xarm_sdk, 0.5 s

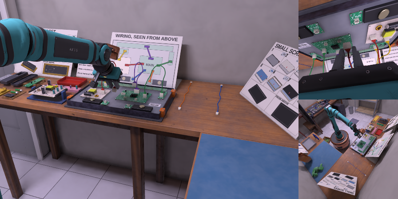R 758 92 911, 57 9 -82, -15 99 1, 21. Base. Camera -105 -508 1347, 81 40 -44, 44 -90 -1
arm.set_servo_cartesian([757.6, 92.3, 911.1, 179.6, 35.1, -171.9])
arm.set_gripper_position(162)
base.move(0.0, 0.0, 0.0)

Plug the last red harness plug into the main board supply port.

arm.set_servo_cartesian([824.8, 95.2, 890.2, 180.0, 34.0, -171.6])
arm.set_gripper_position(0)
base.move(0.0, -0.1, 0.0)
